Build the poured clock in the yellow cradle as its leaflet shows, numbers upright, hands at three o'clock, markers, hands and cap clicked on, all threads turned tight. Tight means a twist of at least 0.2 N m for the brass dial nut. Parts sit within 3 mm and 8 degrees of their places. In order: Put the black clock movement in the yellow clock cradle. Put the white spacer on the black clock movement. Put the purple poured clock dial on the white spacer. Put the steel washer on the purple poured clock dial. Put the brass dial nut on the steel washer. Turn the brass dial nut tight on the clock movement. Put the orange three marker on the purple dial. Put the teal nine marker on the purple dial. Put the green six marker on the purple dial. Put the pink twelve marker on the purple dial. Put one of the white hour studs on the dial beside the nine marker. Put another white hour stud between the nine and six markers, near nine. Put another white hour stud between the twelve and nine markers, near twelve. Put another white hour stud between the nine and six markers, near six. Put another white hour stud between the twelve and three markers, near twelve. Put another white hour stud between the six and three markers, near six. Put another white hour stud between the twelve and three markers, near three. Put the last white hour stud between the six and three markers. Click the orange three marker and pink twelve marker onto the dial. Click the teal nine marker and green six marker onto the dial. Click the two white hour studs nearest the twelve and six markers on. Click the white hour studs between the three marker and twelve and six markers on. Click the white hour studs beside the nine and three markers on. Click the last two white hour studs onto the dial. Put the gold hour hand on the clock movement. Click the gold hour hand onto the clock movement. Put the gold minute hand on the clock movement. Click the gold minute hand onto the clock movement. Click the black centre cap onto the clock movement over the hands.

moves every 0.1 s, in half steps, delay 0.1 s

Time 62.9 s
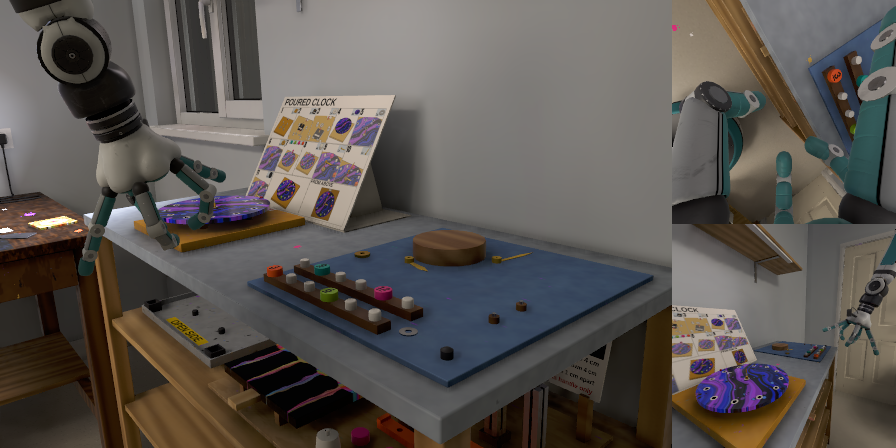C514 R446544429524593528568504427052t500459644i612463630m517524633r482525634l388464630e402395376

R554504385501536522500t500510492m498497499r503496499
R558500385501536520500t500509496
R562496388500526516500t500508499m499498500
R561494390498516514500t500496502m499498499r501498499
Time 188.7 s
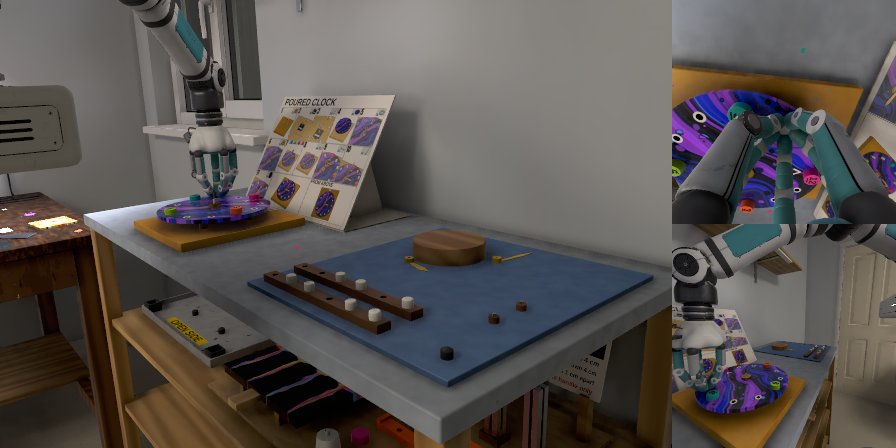C514 R429555571500600500598500482010t500488647i513496647m508511647r493511648l488496647e413446481

Rt500499499m500501499r500500499
R499500496i501500499m501501499r499500499l499500499
R498496498t500497500i503499500m502502500r498502500l497499500
R500494498t500493500i507498500m504505500r495506500l493497500
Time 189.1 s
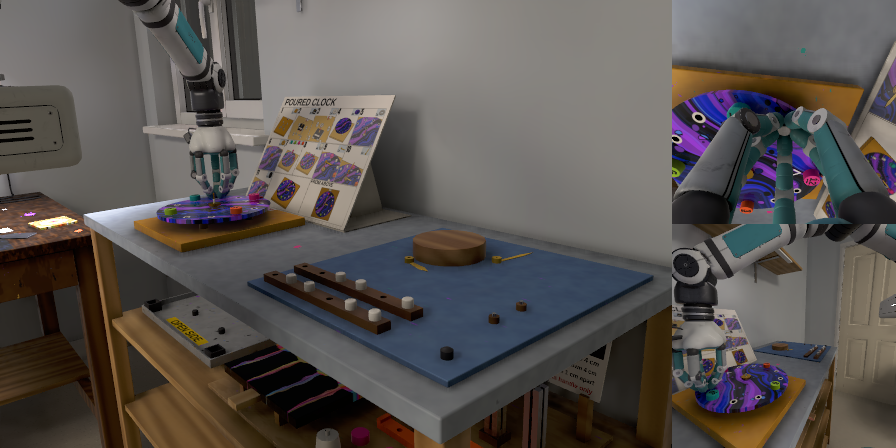C514 R429556571500600500598500482013t500486647i514496647m509512647r492512647l487496647e413447481

R501490496t500498500i502499500m501501500r498502499l498499500
R501484496t500497500i503499500m502503500r498503500l497499500
R501476494t500498500i502499500r499501500l498499500
R508462477500498500500i502499500
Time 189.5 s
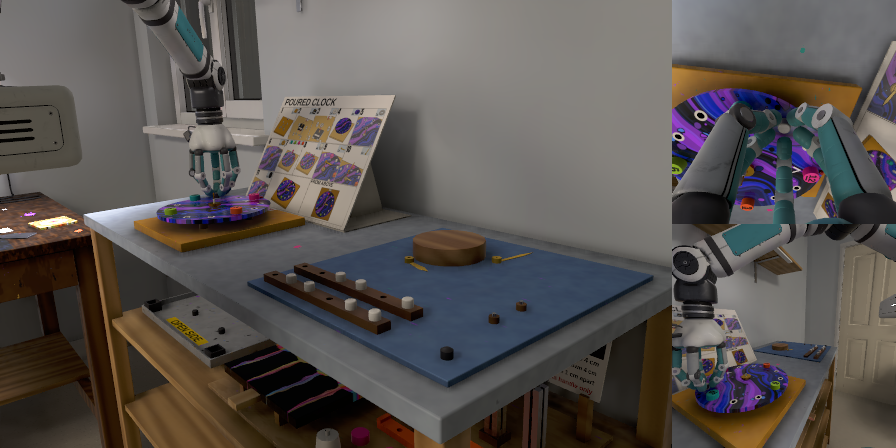C514 R429554571500600500598500482021t500482647i518494646m511515647r489515647l483494647e413445481

R518454454500496500500
R531462422502492500500
R539480397500490500500
R543494387498488500500
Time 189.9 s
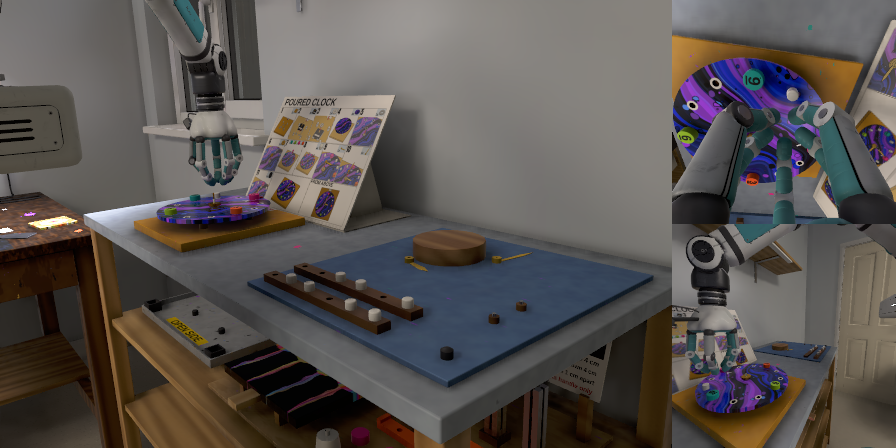C514 R433547562500600501599500486025t500480647i520494647m512517647r488516647l481494647e415431475

R545502386498488500500
R547506386500490500500
R545506386500490500500
R545506386498488500500
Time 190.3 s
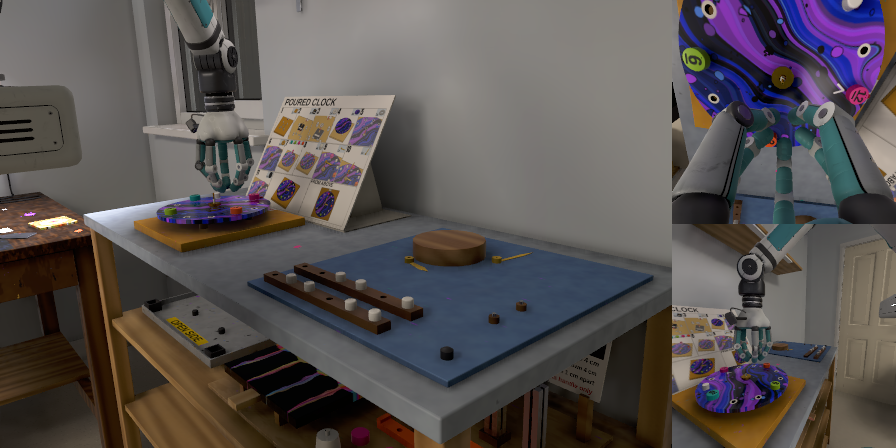C514 R443547537500600501600500494025t500480647i520493647m512517647r488516647l481494647e420415464

R545506386498488500500
R545506388498490500500
R545506388498490500500
R545506386500488500500
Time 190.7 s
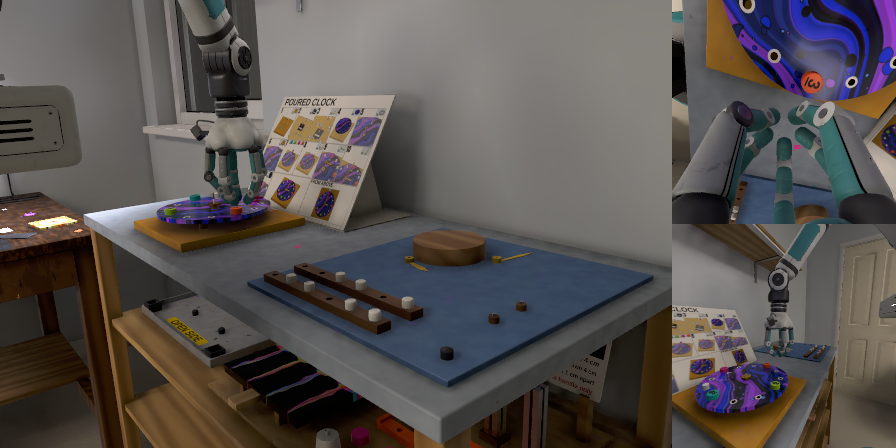C514 R453549512500600500600500503025t500480647i520493647m512517647r488516647l481494647e425406453

R545506386500488500500
R545506386498488500500
R545506388498490500500
R545506388498490498500
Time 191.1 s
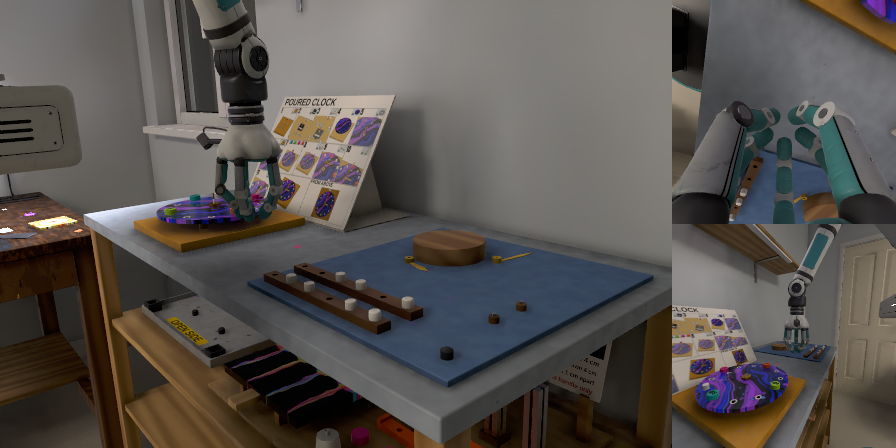C514 R462550490499600501599500511025t500480647i520493647m512517647r488516647l481493647e432401443

R545506386498488498500
R545506386498488500500
R544506390500490500500
R538506403500490500500
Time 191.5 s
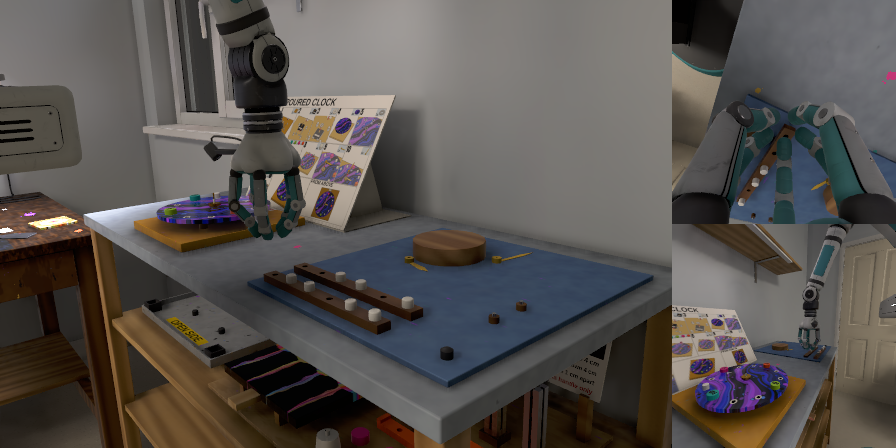C514 R473552462500600500598500521025t500480647i520493647m512517647r488516647l481493647e439398431

R531504420498492498500
R523502445
R513502468498498500500
R505500485
